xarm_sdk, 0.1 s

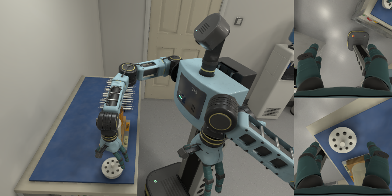R 501 48 109, -1 -1 -100, 71 -71 0, 112, tips 19 -64 131, 19 64 131, -19 65 131, -19 -64 131. L 302 331 322, 0 0 -100, 0 -100 0, 112, tips 19 66 131, 19 -66 131, -19 -66 131, -19 66 131. Base. Camera 592 545 795, -35 -73 -58, -92 39 7
right.set_servo_cartesian([501.0, 48.4, 109.2, -179.9, 1.0, 44.9])
right.set_gripper_position(850)
right.move_thumb(18.7, -64.5, 131.4)
right.move_index(18.6, 64.4, 131.3)
right.move_middle(-18.6, 64.5, 131.3)
right.move_ring(-18.6, -64.3, 131.5)
left.set_servo_cartesian([302.0, 330.9, 322.4, -179.9, 0.1, 0.0])
left.set_gripper_position(850)
left.move_thumb(18.5, 66.1, 131.0)
left.move_index(18.6, -66.1, 131.0)
left.move_middle(-18.6, -66.1, 131.0)
left.move_ring(-18.6, 66.1, 131.0)
base.move(0.0, 0.0, 0.0)

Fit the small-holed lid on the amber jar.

right.set_servo_cartesian([501.3, 50.6, 105.5, -180.0, 0.6, 45.1])
right.move_thumb(18.6, -65.2, 131.3)
right.move_index(18.6, 64.4, 131.4)
right.move_middle(-18.6, 64.4, 131.4)
right.move_ring(-18.6, -64.8, 131.4)
left.set_servo_cartesian([301.8, 331.2, 322.3, -179.9, 0.1, 0.0])
